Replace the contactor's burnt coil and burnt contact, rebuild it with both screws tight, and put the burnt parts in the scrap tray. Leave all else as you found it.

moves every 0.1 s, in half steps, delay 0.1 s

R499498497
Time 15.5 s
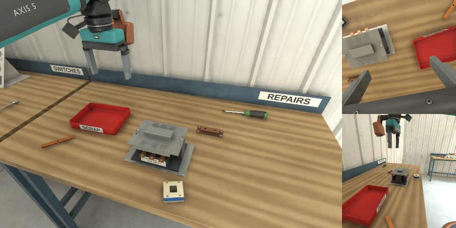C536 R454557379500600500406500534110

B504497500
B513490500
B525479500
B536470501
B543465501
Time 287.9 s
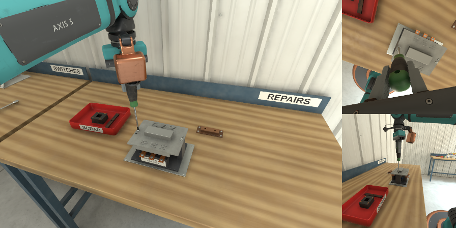C536 R469565372501600499595500532031

R496492494502390501500
R496496494500374500500
R496498494500372500500
R496498494500372500500
R496498492500370500500
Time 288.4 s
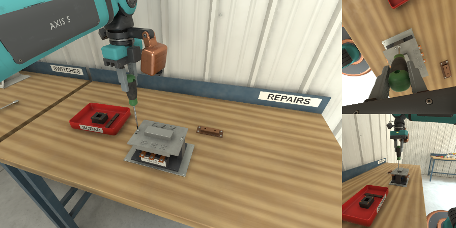C536 R468564372500600500539500592031

R499496491502370501500
R499498491502370501500
R500498494502372501500
R500498494501370498500
R502496494501370498500
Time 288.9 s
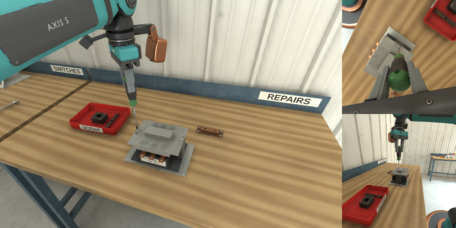C536 R468564370500600500442500581031

R504496493500370500500
R504498495500372500500
R506498496500372500500
R505498497500370500500
R505496497499370502500
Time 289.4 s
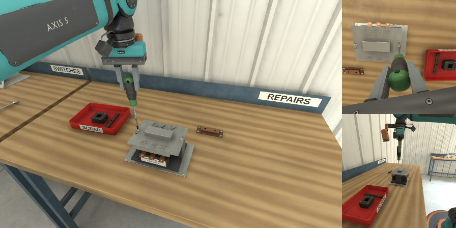C536 R469564370500600500400500493031

R504498499499370502500
R504498499500370500500
R504498501500370500500
R501496503500370500500
R501496503500370500500
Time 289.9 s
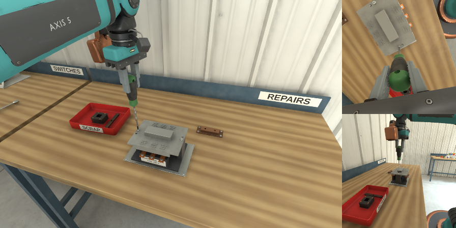C536 R470564370500600500454500411031

R501498504500370500500
R499498502500372500500
R499502504500392500500
R499508502500434500500
R500512500
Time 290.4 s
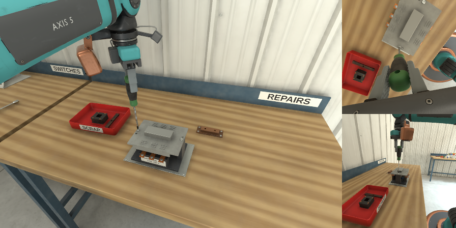C536 R470564371500600500545500411031

hold
R499502497500498500500
hold
R499500497500500500500
hold
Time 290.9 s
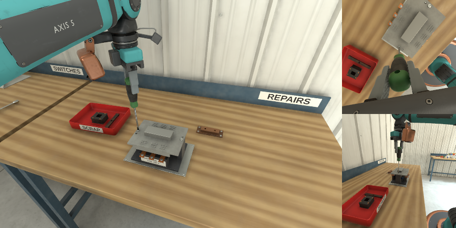C536 R471565371500600500551500414031

hold
R499500496500546500500
R500502494500590500500
R498502493500624500500
R498500493500630500500
R498500493500632500500
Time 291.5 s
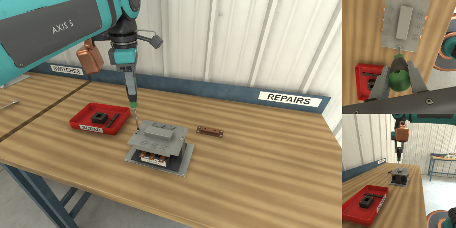C536 R470565371500600500500500400031

R496502492499632502500
R496502492500632500500
R494502494500630500500
R493502496500630500500
R493500496499630502500
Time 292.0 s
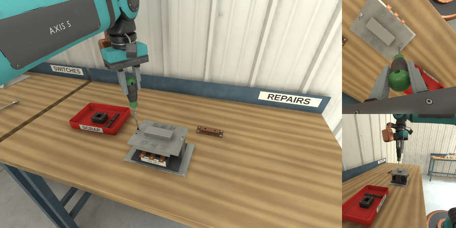C536 R470565370500600500415500448031

R494500498499632502500
R494500498499632502500
R492500499500632500500
R494500500500632500500
R493502502500632500500
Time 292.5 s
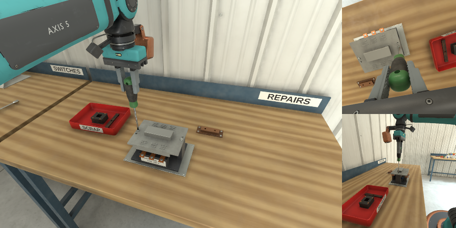C536 R469565370500600500411500546031

R497500503499632502500
R497500503499630502500
R497500503499610502500
R497500501500568500500
R496500499500530500500
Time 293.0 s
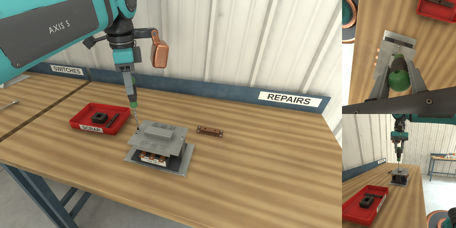C536 R468565371500600500484500599031

hold
hold
hold
R498500499499530502500
R500500500501550503500
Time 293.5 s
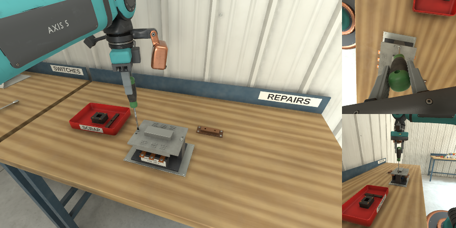C536 R468565371501600500491500600031

R500500500501548503500
hold
hold
hold
R498500499500522500500
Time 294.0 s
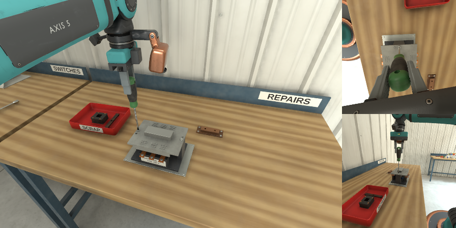C536 R468565371500600500513500599031

R498500499500536500500
R498500499500534500500
hold
hold
hold
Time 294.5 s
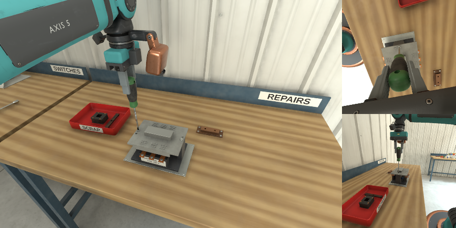C536 R468565371501600500527500596031

R499500497499498502500
R499498497499490502500
R499490497499488502500
R499482497
R501478498
R506478502
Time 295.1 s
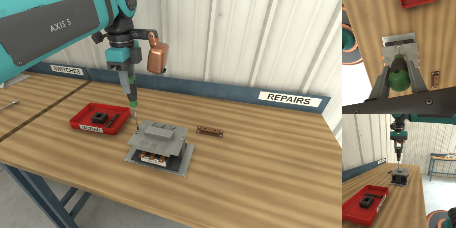C536 R468564371500600500522500598031

R525476513502500501500
R549474529
R581480546501502503500
R604488560
R619500567501504503500
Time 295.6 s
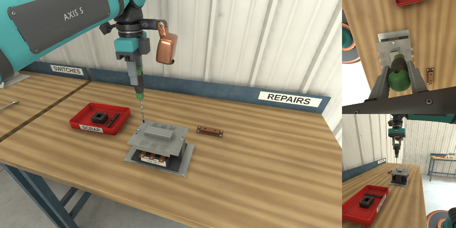C536 R476559376499600500522500598031

R622508571501502503500
R622518571501502503500
R622526571501502503500
R622532571501504503500
R620534570501504503500
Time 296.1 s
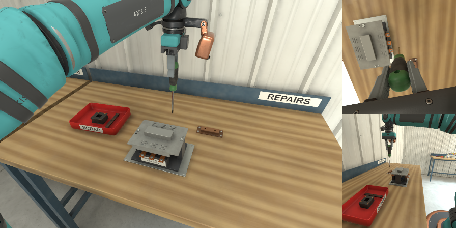C536 R503562392496600501524500597031

R620538570501502503500
R618540569501502503500
R618542569501502503500
R616540569503502503500
R618540569503502503500
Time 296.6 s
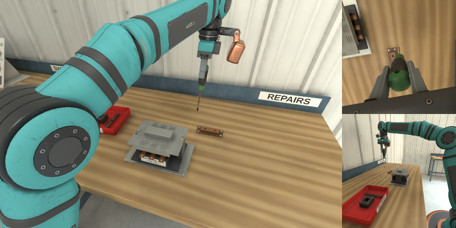C536 R531571409493600501526501597031

R616540569501504503500
R612540567501504503500
R602536562
R579528548501502503500
R555518531
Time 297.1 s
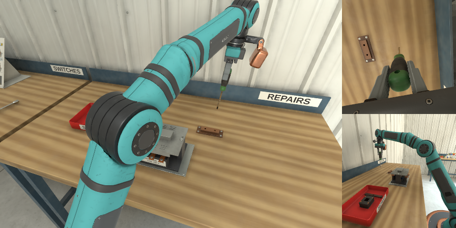C536 R558581425491600503528500596031

R526512517
R509512505
R503518497
R511524493
R529526489501500498500
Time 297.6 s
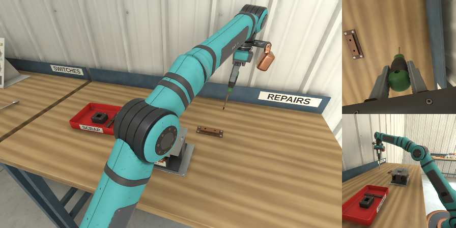C536 R565586429490599503529500596031

R545524486
R560522480499500496500
R568532479
R570540481496500492500
R567546483496500492500
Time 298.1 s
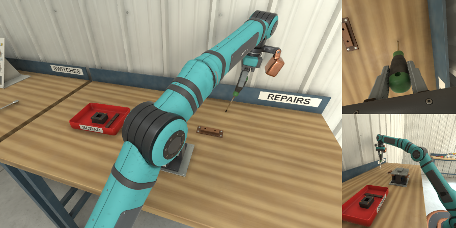C536 R576590425490599503528500596032

R561552482
R558560484498500493500
R553554480
R548556482498500493500
R543560485498500493500
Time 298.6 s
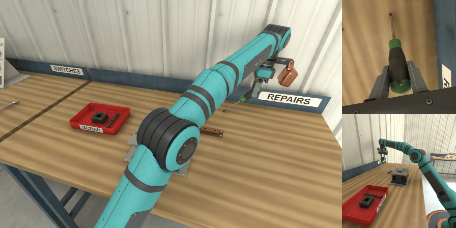C536 R590601422494600502528500596032

R541566486498500493500
R534566488498500493500
R529568489498500493500
R522568492498500493500
R517566493498500493500
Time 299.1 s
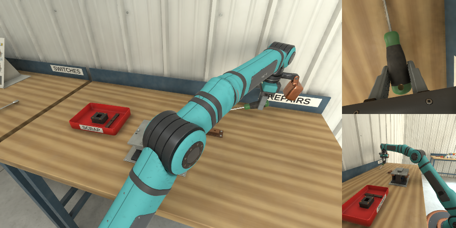C536 R599616419497600501529500596032

R510552495
R506536496
R501516496
hold
hold
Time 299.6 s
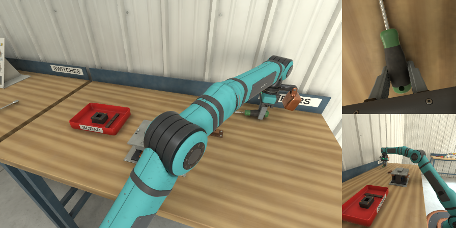C536 R602627418498600501529500596031

R498498499
R498498499499498496500
hold
hold
R499498497499500497525
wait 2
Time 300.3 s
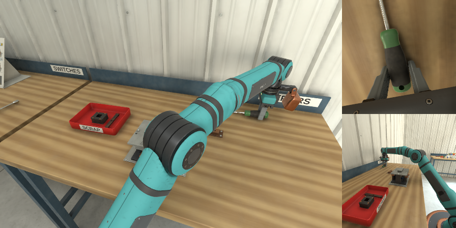C536 R602628418499600501529500596046

R498496499499498497500
hold
hold
hold
hold
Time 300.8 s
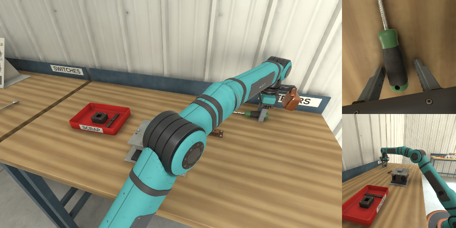C536 R602628418500600500528500596056

hold
R496494499
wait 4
R498488499
R498474499
R495454496
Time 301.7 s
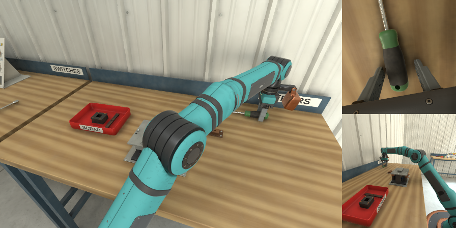C536 R602627418500600500528500596056

R489436490
R474422477
R458414463
R440410446
R427408435
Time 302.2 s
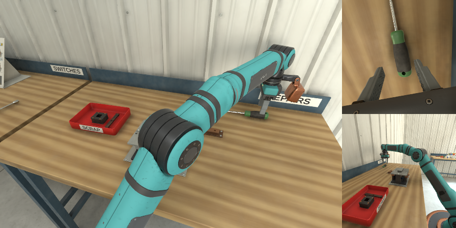C536 R599614415500600500528500596056

R421420429
R424436430
R439460444
R456478460
R475492479
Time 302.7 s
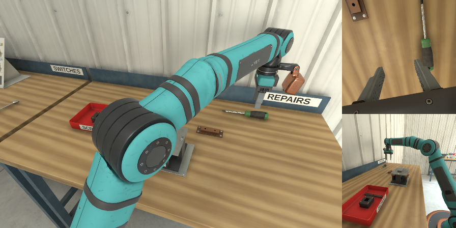C536 R583598400500600500528500596056

hold
hold
hold
hold
hold
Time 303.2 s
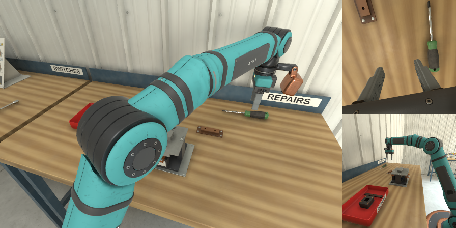C536 R580598398500600500528500596056

hold
hold
hold
hold
hold
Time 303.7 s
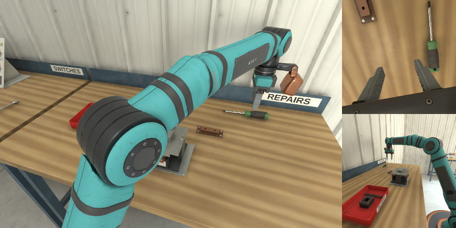C536 R580597398500600500528500596056

done
